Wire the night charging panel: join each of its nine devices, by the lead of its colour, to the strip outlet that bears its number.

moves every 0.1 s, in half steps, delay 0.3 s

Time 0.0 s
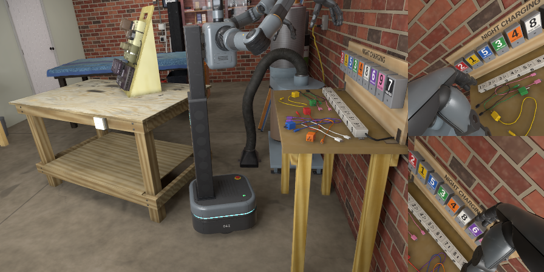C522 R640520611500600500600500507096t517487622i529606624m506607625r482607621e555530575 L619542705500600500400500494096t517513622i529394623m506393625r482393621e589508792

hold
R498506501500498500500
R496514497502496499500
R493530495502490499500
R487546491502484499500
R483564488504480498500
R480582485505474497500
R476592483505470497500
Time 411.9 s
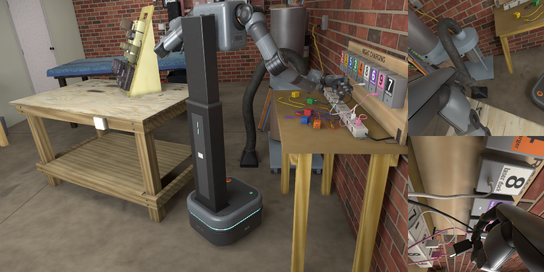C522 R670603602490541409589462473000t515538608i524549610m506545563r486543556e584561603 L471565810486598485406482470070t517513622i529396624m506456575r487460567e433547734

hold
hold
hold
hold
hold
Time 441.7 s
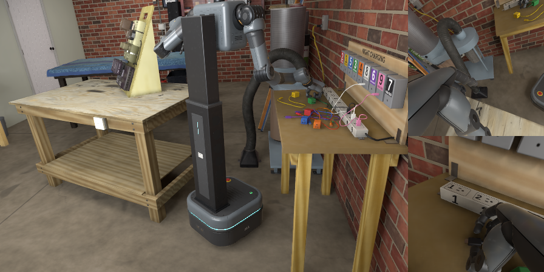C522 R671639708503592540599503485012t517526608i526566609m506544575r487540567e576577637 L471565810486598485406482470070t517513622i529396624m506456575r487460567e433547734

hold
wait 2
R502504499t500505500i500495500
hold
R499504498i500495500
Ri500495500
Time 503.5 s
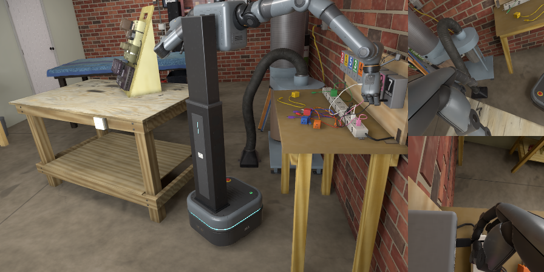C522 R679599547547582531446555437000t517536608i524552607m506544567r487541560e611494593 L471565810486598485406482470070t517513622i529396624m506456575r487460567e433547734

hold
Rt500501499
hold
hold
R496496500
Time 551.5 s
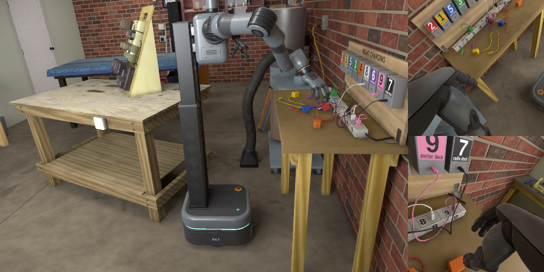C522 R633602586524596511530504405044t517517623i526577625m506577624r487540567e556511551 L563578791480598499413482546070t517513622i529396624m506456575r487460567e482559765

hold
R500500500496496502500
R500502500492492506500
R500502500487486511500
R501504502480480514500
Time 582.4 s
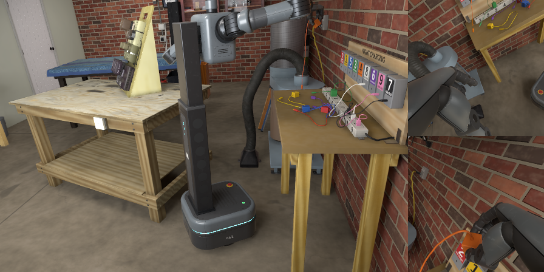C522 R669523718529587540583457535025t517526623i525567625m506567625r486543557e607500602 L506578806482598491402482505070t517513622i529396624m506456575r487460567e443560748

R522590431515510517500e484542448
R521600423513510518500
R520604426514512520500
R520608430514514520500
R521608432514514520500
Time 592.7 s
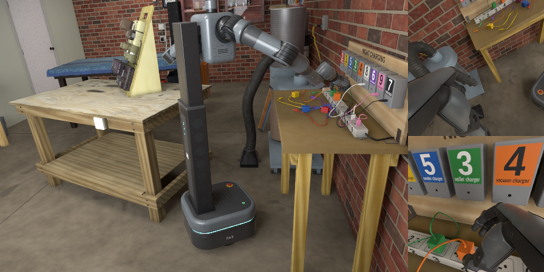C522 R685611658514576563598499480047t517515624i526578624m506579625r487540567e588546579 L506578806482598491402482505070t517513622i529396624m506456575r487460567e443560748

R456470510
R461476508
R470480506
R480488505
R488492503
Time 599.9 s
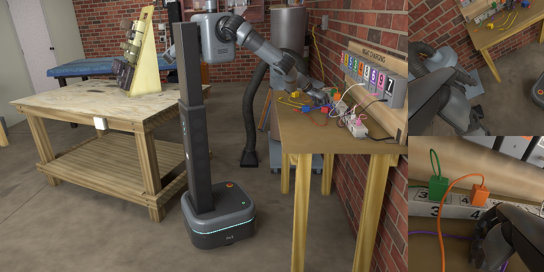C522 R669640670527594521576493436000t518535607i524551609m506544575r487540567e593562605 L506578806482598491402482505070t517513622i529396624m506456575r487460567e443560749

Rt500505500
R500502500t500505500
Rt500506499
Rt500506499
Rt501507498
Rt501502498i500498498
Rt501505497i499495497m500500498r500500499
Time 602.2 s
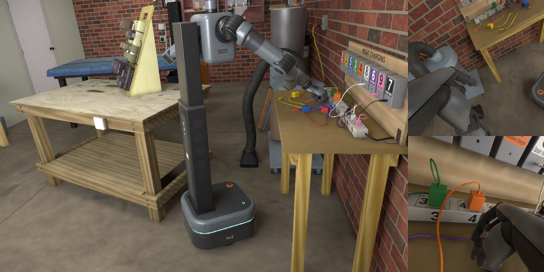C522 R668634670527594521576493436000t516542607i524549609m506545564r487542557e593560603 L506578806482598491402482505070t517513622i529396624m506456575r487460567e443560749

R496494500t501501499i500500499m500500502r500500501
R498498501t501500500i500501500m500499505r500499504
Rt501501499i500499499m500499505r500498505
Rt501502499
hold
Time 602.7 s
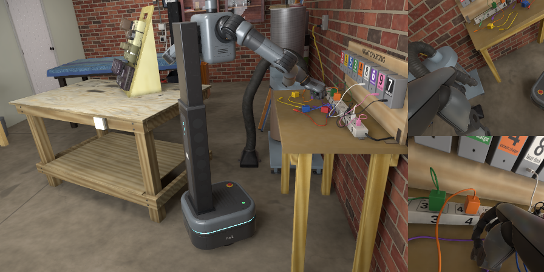C522 R665630670527594521576493436000t516541607i524551609m506545564r486543557e593558600 L506578806482598491402482505070t517513622i529396624m506456575r487460567e443560748

Rt501499499i500502499m500500502r500500502
Rt501491500i501510500m500500504r500500504
Rt500486500i501515500m500500505r500499505
Rt500487501i501513501m500500505
Rt500492500m500500503
hold
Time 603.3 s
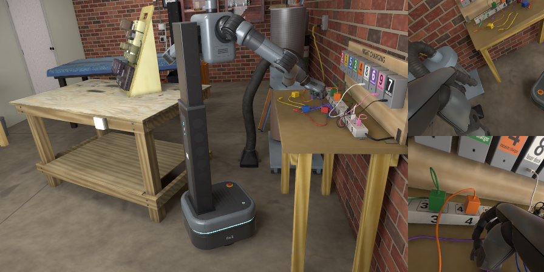C522 R665630670527594521576493436000t517539607i525554608m506544570r487541563e593558600 L506578806482598491402482505070t517513622i529396624m506456575r487460567e443560748

hold
Rt501501500i500499500
R503504501503500501500
R505510502504498503500
R511520504507496505500
R515528504510496506500
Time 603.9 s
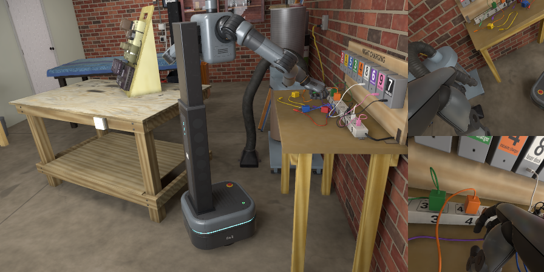C522 R665630670527594521576493436012t517526607i526566609m506544575r487540566e593558600 L506578806482598491402482505070t517513622i529396624m506456575r487460567e443560748

R514530502508496507500
R510526502507496505500
R505522502
R503520501
R500514500
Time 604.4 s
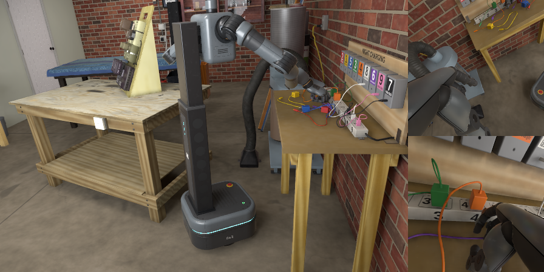C522 R668636671521594527578500438011t518527607i526566609m506544575r487540566e593560601 L506578806482598491402482505070t517513622i529396624m506456575r487460567e443560748

R500508500
R500504500
hold
hold
R499504498t500501500i500498500
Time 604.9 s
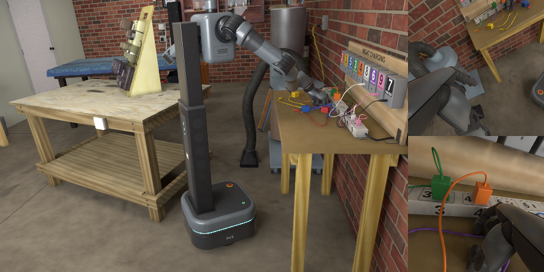C522 R669640671520594529579502438011t518527607i526566609m506544575r487540566e592561603 L506578806482598491402482505070t517513622i529396624m506456575r487460567e443560748

R499506498t500504500i500495500
hold
R502508499i499495500
Ri499495500
R501510497t499502501i499495500
Rt499502501i499495500
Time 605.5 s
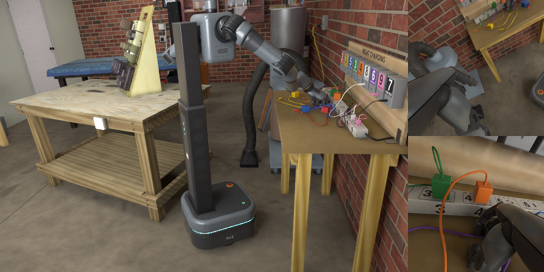C522 R668640671520593529579502439007t518529607i525562609m506544575r487540566e592562603 L505578806482598491402482505070t517513622i529396624m506456575r487460567e443560748

Rt499503501i499495500
Rt499503501i499495500
Rt499504501i499495499
Ri499495499
Rt499504501i499495499
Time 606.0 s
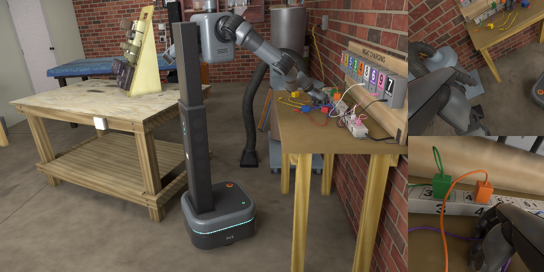C522 R668641672520593530579502439001t518532607i525555609m506544575r487540566e592562604 L505578806482598491402483505070t517513622i529396624m506456575r487460567e443560748

hold
Rt499504501i500498499
hold
R502508495t499504500i500499499
R504504494t500501500i500497498e504494500
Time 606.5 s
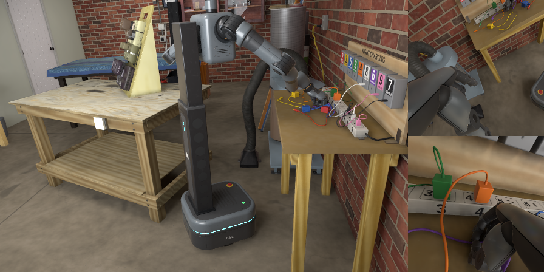C522 R668640672520593530579502439000t518535607i524548609m506544575r487540566e592562604 L505578806482598491402483505070t517513622i529396624m506456575r487460567e443560748

R504498494t500504498i500494496m500500498r500501498
R501490497t500508496i499491493m500500497r500500497
R496478500t500509496i499490493
R489470501t500506497i499492494m500500497r500500497
R485468501t500504498i500494496m500500497r500500497
R485470501m500500497
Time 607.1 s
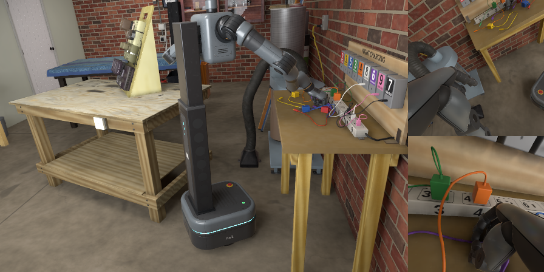C522 R669640671520594529579502438000t518536607i524549609m506544573r487540565e592561603 L506578806482598491402482505070t517513622i529396624m506456575r487460567e443560748

R489478501m500500497r500500497
R493486499m500500497
Rm500500497r500501498
R498498501m500500497r500501498
hold
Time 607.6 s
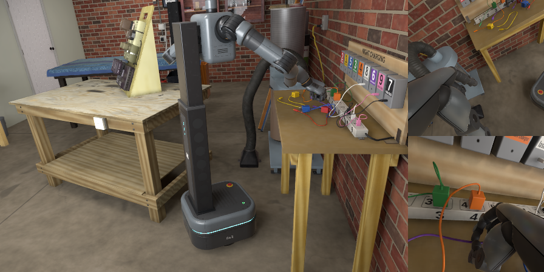C522 R665632671520593529579502438000t518536607i524549609m506544569r487540561e592558598 L506578806482598491402482505070t517513622i529396624m506456575r487460567e443559748

Rm500501498r500501499
Rr500501499
R493498499499496503500
R483496497497490504500
R471492494495480503500e498482468
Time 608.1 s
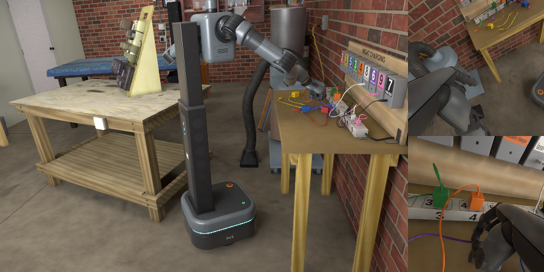C522 R665631671520594529579502438000t518536607i524549609m506545565r487542558e592558598 L506578806482598491402482505070t517513622i529396624m506456575r487460567e443559748

R460488491493474503500e499474461
R455486489494472505500
R455488489494470505500
R455492484493470503500
R458492478493472503500
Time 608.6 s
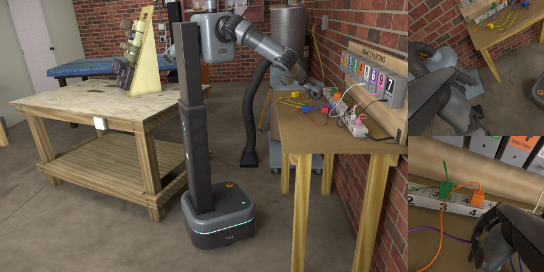C522 R657629670513595528587502452000t518536607i524549609m506545564r487542557e592555592 L506578806482598490402482505070t517513622i529396624m506456575r487460567e443560748

R459496471495474503500
R459500466496476502500
R463500465496478500500e483468460
R466500467496480500500
R474500475497484499500
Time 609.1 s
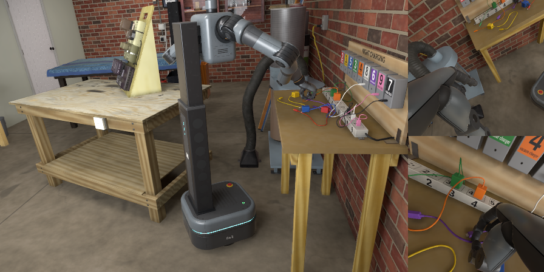C522 R644627663503597524598502478000t518536607i524549609m506545564r487542557e587547578 L506578806482598491402482505070t517513622i529396624m506456575r487460567e443560748

R483500484498490501500
R492500493
R497502499500498500500
hold
R500500500
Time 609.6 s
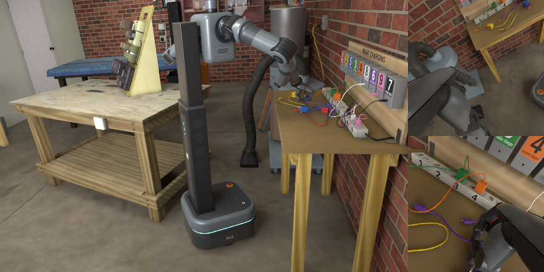C522 R638627657501598521600501490000t518536607i524549609m506545564r487542557e584542572 L506578806482598491402482505070t517513622i529396624m506456575r487460567e443560748

hold
R497500499
R495502498
R488506499
R484508499
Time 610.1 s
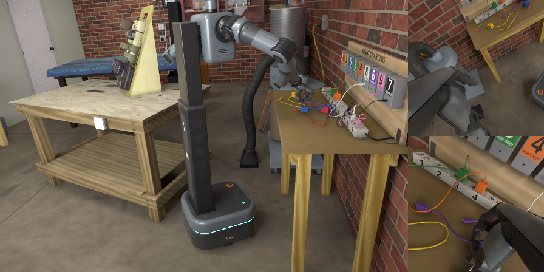C522 R638627657501598522600501491000t518536607i524549609m506545564r487542557e584542572 L506578806482598491402482505070t517513622i529396624m506456575r487460567e443560748

R484508499
R488506499
R493504499
hold
hold
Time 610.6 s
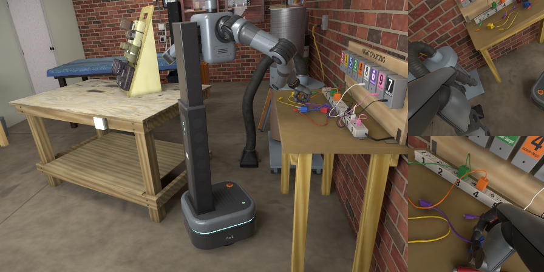C522 R635629656501598522600501491000t518536607i524549609m506545564r487542557e582543571 L506578806482598491402482505070t517513622i529396624m506456575r487460567e443560748

hold
Rt500503499i500496497r500500501
Rt499493504i501508503m500499504r500499503
Rt499482507i502526508m500498508r500498506
Rt499473508i503534508m500501507r500498507
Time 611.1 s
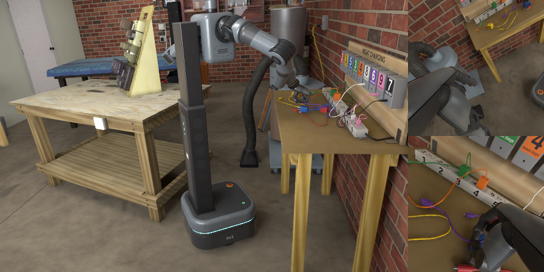C522 R634629656501598522600501491000t518536607i524549609m506545564r487542557e582543571 L506578806482598491402482505070t517513622i529396624m506456575r487460567e443560748

Ri503527505m500500506r500499506
Rm500500504r500500504
hold
hold
hold
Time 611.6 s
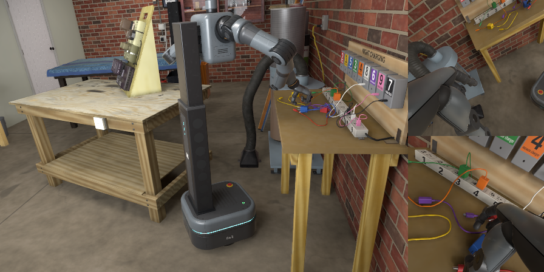C522 R634629656501598522600501491036t517511616i527581617m506544573r487540565e582543571 L506578806482598491402482505070t517513622i529396624m506456575r487460567e443560748

hold
hold
hold
hold
hold
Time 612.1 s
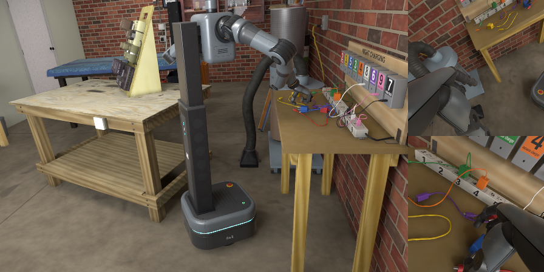C522 R634629656501598522600501491038t517509616i527584617m506544575r487540566e582543571 L506578806482598491402482505070t517513622i529396624m506456575r487460567e443560748

hold
hold
hold
hold
hold
hold
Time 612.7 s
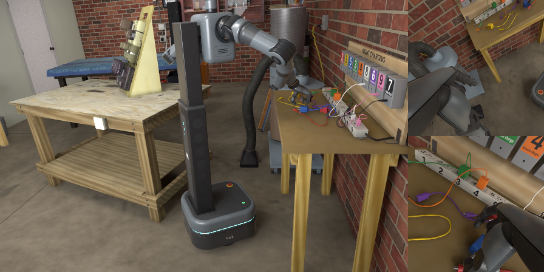C522 R634629656501598522600501491038t517509616i527584617m506544575r487540566e582543571 L506578806482598491402482505070t517513622i529396624m506456575r487460567e443560748

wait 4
R500494500t500504494i500496494
R500488500t500510492i499491492
R501478502t500512493i499489493
R504474500t500511496i499490496
R514476502501498502500t500506499
R522486505503494501500i499494499
R535494508504492500500t500501500e514486506
R542500509505490502500i500497500e516490510
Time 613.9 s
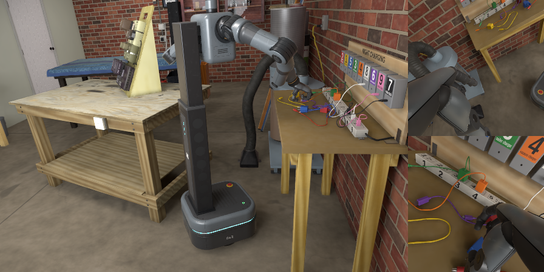C522 R635625656501598522600501491019t517521608i526571609m506544575r487540566e583540570 L506578806482598491402482505070t517513622i529396624m506456575r487460567e443560748

R545502510505490502500t500502500
R543504510505490502500t500501499
R541504511505490502500t501504498i500495498m500500499r500500499
R539502508505492502500t500502500i500500501m500501500r500500501
R529502506504494500500t500504499i500497499m500500499r500500499
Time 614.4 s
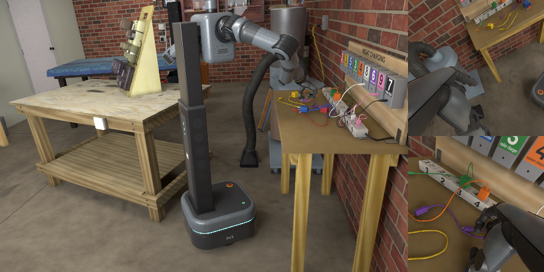C522 R644624659498597525600503498014t517524608i526566609m506544575r487540566e586539572 L506578806482598491402482505070t517513622i529396624m506456575r487460567e443560748

R520502504t499500501i500503501m500500501r500500501
R510500502500498500500
Rt500499501
hold
hold
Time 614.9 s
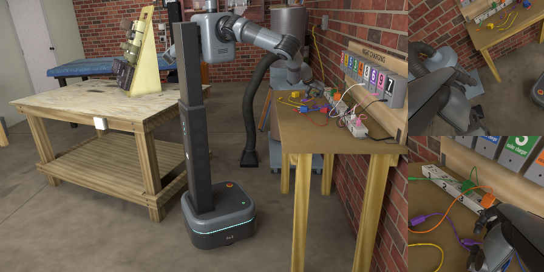C522 R653625661495596529600504505010t517528607i526564608m506544575r487540566e589539575 L506578806482598491402482505070t517513622i529396624m506456575r487460567e443560748

R502506499500498500500t500505500i499495500
R507514497500492500500
R513524494500486500500t500502500i500498500
R519532493499482498500t501506497i500495497m500500498r500500499 L500500500
R521538492499480498500t500498500i500499500m500500499r500500499
R520538490500480500500t501501499i500496499
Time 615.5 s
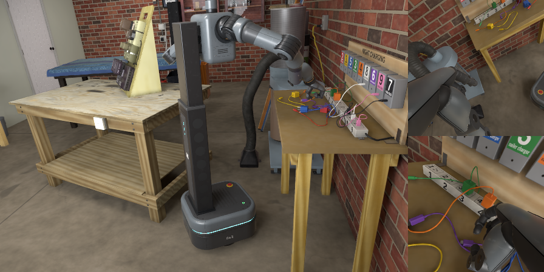C522 R653626661494596528600504508007t517530608i525563609m506544575r487540567e589539576 L506578806482598491402482505070t517513622i529396624m506456575r487460567e443560748

R516534492500484500500t501509496i499490496m500500498r500500498
R511530495500490500500t500502500i500499500m500500501r500500501
R505526497t499498501i500504502r500500501
R501522497
R498524496498500501500r500500503
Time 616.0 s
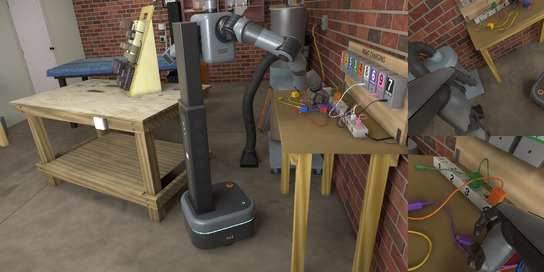C522 R659635659490596526597504525001t518533606i525557607m506544574r487540566e591542580 L506578806482598491402482505070t517513622i529396624m506456575r487460567e443560748

R500512500t500499501
R499508498i500502502
hold
Ri500503503
hold
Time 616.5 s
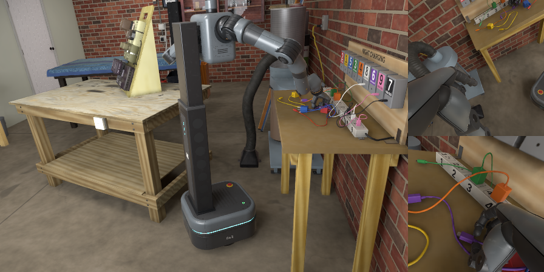C522 R660639659489596526596503528003t517532607i525559607m506544575r487540567e592545582 L506578806482598491402482505070t517513622i529396624m506456575r487460567e443560748

Ri500503504
Ri500500501
Ri500499499
hold
Rt500504500i499494499
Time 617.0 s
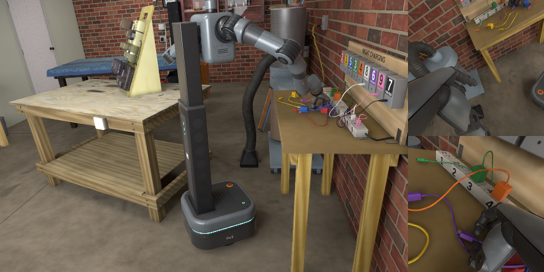C522 R659640659489596526596504528004t517532608i525562610m506544575r487540567e591545582 L506578806482598491402482505070t517513622i529396624m506456575r487460567e443560748

hold
Rt500504500
Rt500500499i500499499
R500502500t501504498i500495498m500500498r500500498
R500504500t501505497i500494497m500500497r500500497
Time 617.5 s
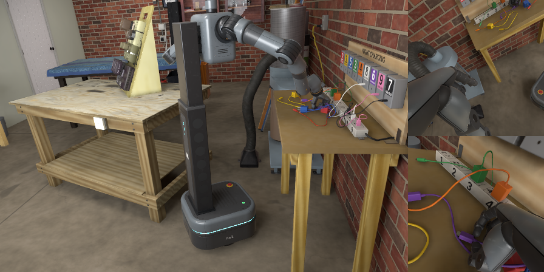C522 R659640659489596525596504527000t517535608i525557609m506544575r487540567e591545582 L506578806482598491402482505070t517513622i529396624m506456575r487460567e443560748

R500504500t501504498i500496498
Ri500497498m500500497r500500497
Rt501503500m500500497r500500497
Ri500497499m500500497r500500497
Rm500500497r500500497
